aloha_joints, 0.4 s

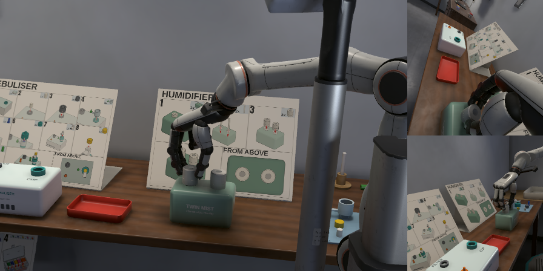R joints -42 -9 114 -5 45 -23, 423 376 137, 1 -1 -100, 65 76 0, 29, tips 21 39 176, 35 89 178, 9 90 177, -14 60 80, -31 59 72. Torso joints 281. Camera -992 379 688, 95 -2 -31, -1 -100 5
[-0.734, -0.155, 1.988, -0.091, 0.777, -0.407, 0.21, 0.021, 0.039, 0.176, 0.035, 0.089, 0.178, 0.009, 0.090, 0.177, -0.014, 0.060, 0.080, -0.031, 0.059, 0.072, 0.281]

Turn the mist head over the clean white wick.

[-0.614, -0.077, 1.910, 0.246, 0.984, -1.169, 0.11, 0.024, 0.074, 0.164, 0.031, 0.069, 0.171, 0.008, 0.073, 0.170, -0.015, 0.061, 0.080, -0.030, 0.059, 0.073, 0.281]
